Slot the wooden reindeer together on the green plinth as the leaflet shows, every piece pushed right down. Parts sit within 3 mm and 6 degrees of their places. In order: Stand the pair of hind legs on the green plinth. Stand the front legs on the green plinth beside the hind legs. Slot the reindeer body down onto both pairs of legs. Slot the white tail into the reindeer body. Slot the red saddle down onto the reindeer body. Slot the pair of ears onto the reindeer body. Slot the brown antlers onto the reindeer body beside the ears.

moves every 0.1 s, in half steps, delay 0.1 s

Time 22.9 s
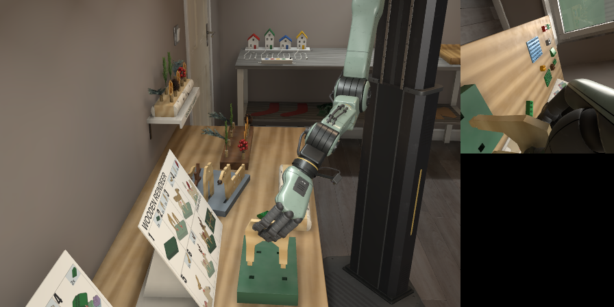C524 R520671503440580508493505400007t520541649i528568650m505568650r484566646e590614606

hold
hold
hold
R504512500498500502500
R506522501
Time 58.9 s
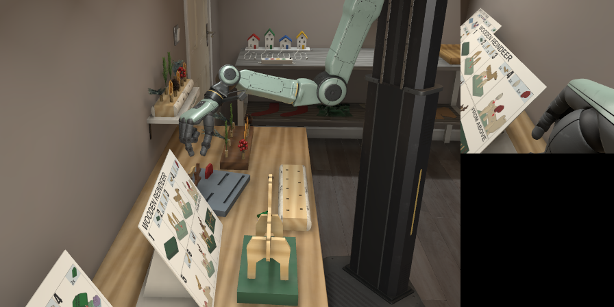C524 R471656601495596471417480448011t520535649i521577650m508553590r487549580e581620644

R460534552495538492500
R462536549495538492500
R462538547496536494500
R464540545497536494500
R465544541497536492500
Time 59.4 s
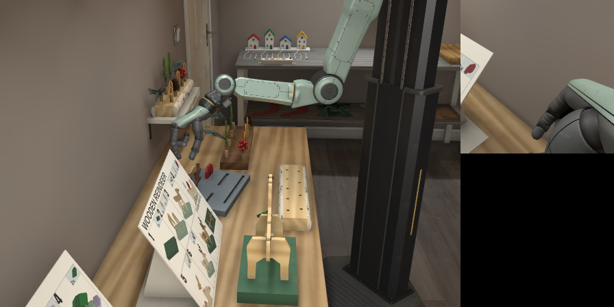C524 R460665616492594468403485481011t520535649i521577650m508553590r487549580e578619646

R469546535495538492500
R472548528495538492500
R476552522497536492500
R481554514499534490500
R486548505499530490500
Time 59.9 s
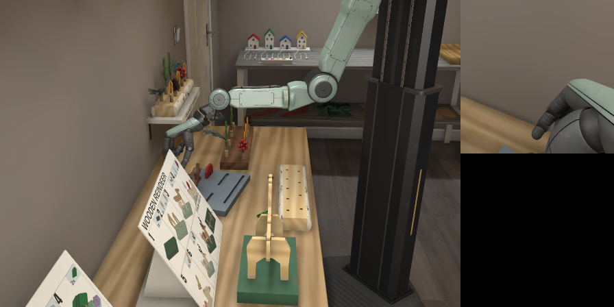C524 R451678625488593466402494517011t520535649i521577650m508553590r487549580e573617645

R492536499499524492500
R498520496
R500506498
R500500500
hold
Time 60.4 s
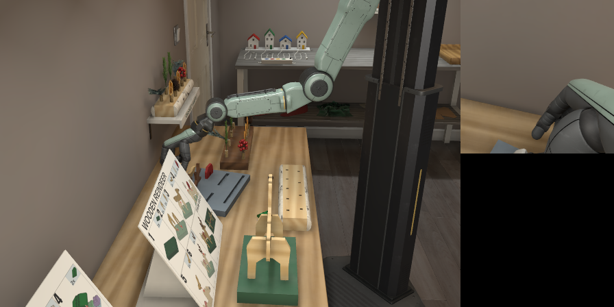C524 R449687626488594468406500533011t520535649i521577650m508553590r487549580e570616644

R500502498500502500500
R500518498
R502534496
R502536496502500500500
R500530496
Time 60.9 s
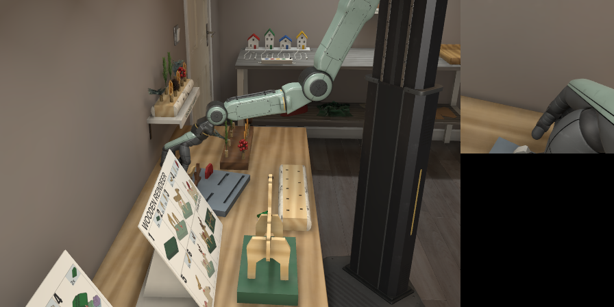C524 R449692625488594468406500534011t520535649i521577650m508553590r487549580e568615643

R498524496
R498518496
R500510496
hold
hold
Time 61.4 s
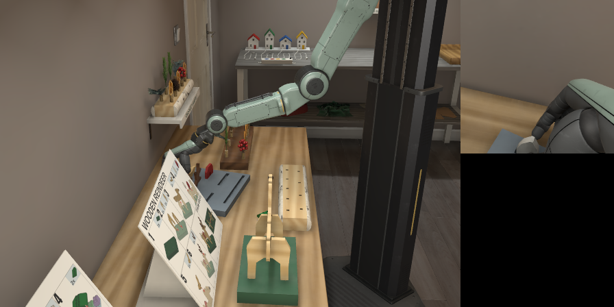C524 R449697625488594468406499534011t520535649i521577650m508553590r487549580e566614643

Rt500503500
Rt500506500i500497501
Rt500506500
Rt500506500i500495500
Rt500505500i501493500
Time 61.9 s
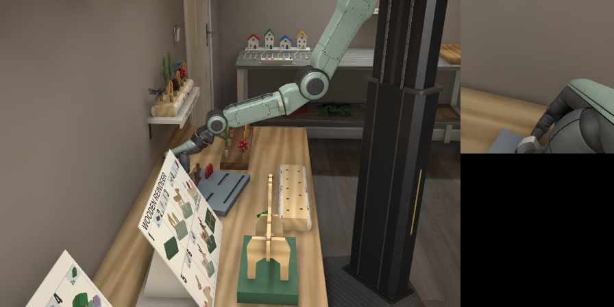C524 R449697624488594468406499534005t520540649i521575651m508553590r487549580e566614643

Rt500505500i501493500
Rt500505500i501494500
Rt499501500i500495500
Rt500504498i501495498m500500499r500500499
Rt500508497i501491497m500500496r500500497
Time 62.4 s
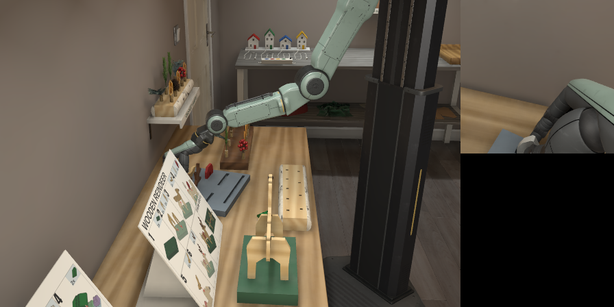C524 R449697624488594468406499534000t520543649i522568651m508553590r487549580e566614643

R500500500t501512496i502490496r500500496
R500488500m500500496
R500474500t501512496i502489496m500500496r500500497
R500460500m500500496r500500497
R500456500t501511497m500500496r500500497
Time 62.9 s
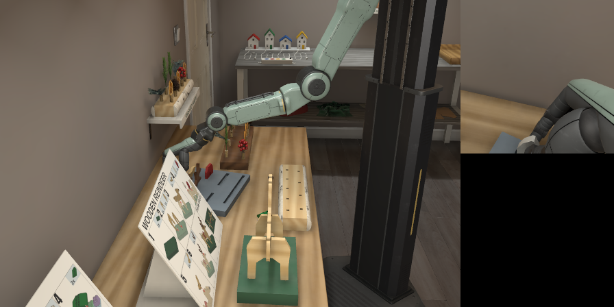C524 R449693625488594468406499534000t519545649i522568650m508553584r487549575e567615643

R500472500m500500496r500501497
R500492500m500500496r500501497
hold
Rt502511497m500501497r500501497
R500494500
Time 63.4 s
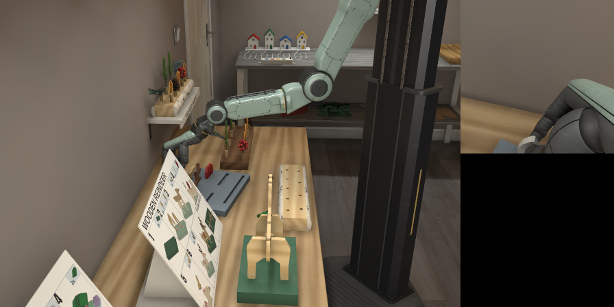C524 R449688625488594468406499534000t519545649i522568650m508553578r487550570e569616643

R502468496500490498500
R505438490502478498500m500500499r500501498
R514418479504470498500
R523414466504466496500
R530416451502464498500
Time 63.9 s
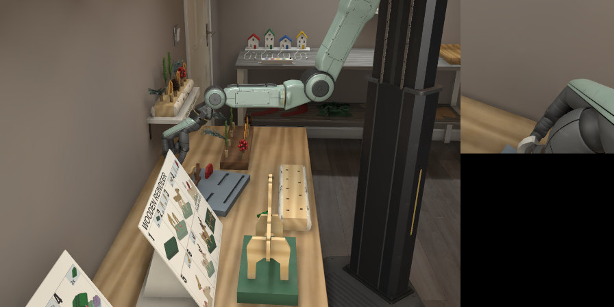C524 R451674621495595469402500517000t519545649i522568650m508554576r487551567e571616643

R535424441502462498500
R542434430502462498500
R546442424502464498500
R547452418500464496500
R549458416500464496500
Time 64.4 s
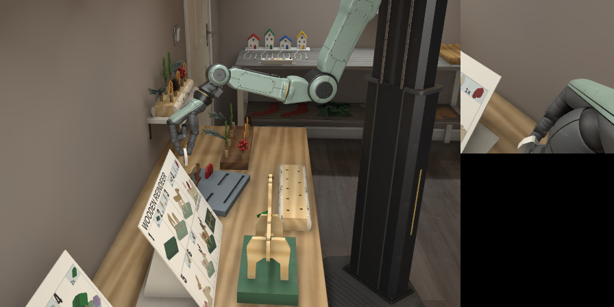C524 R463655603506596472401501483000t519545649i522568650m508554576r487551567e572617641

R549464414500466498500
R550470409500468498500
R550476407500470498500t503511497i501490497
R550482405498470498500
R548486406498470498500
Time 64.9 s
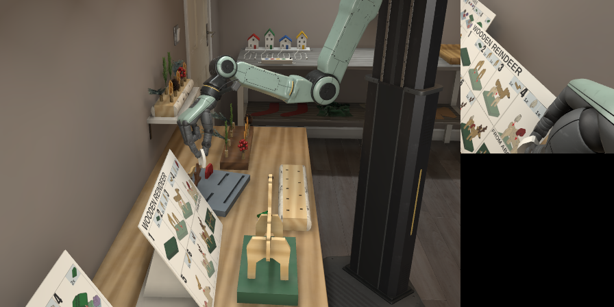C524 R478646576516596476412502452000t520546649i522568651m508554576r487551567e572616634

R548490406498470498500
R548494406498472498500
R548498406500474500500
R548500406498474500500
R546502406498474498500
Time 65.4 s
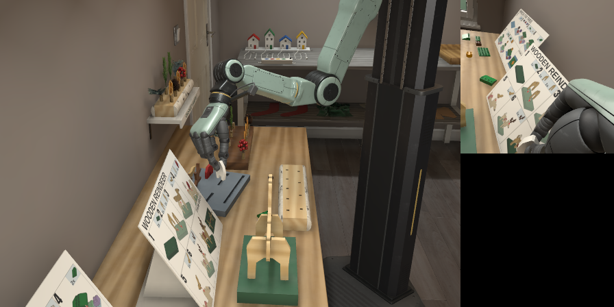C524 R491645553521596481427503432000t520546649i522569651m508554576r487551567e571614627

R546506406498474498500
R546506406498474500500
R546512406498474500500
R544514406498474498500
R544516406496476498500
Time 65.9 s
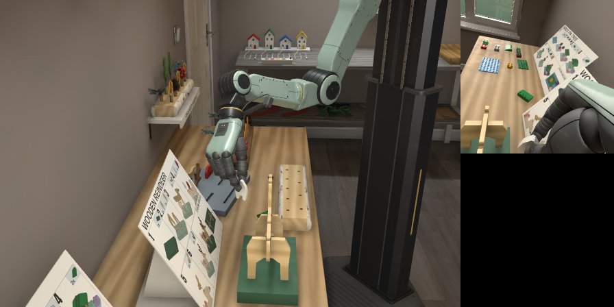C524 R504647527527595486446503416000t520546649i522569651m508554576r487551567e568610615

R540518406496476498500
R540522410496474498500
R537524415496472498500
R528522433496474498500
R516516456496480498500
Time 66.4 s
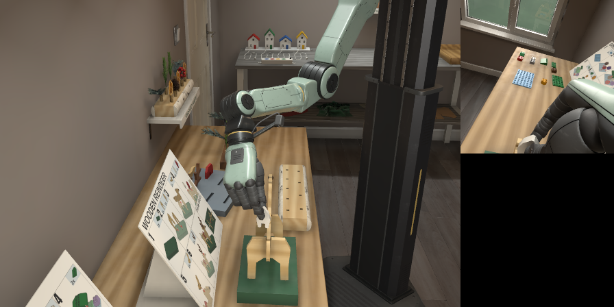C524 R516653502532594492470502405000t520546649i521569651m508554576r487551567e563600600

R506510481496488498500
R502502496498496500500
R498500502
hold
hold
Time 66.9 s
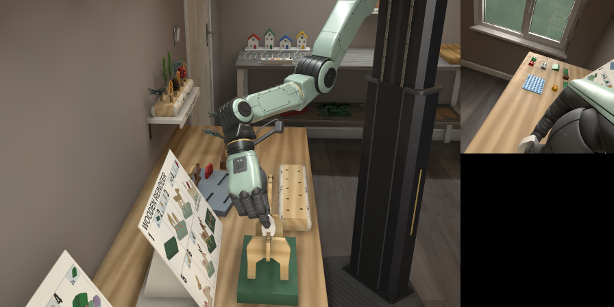C524 R517655498533594493478500403000t520546649i521569651m508554576r487551567e560595594

R500510498498494500500
R498520498498488498500
R498520500498490498500
R498514502
R500514502
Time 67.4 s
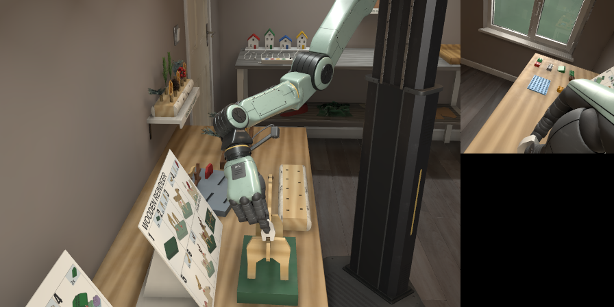C524 R517659498534594494484499401000t520546649i522569651m508554576r487551567e557591593

R502514500
R502518500
R500520500
R498518500
R498512500
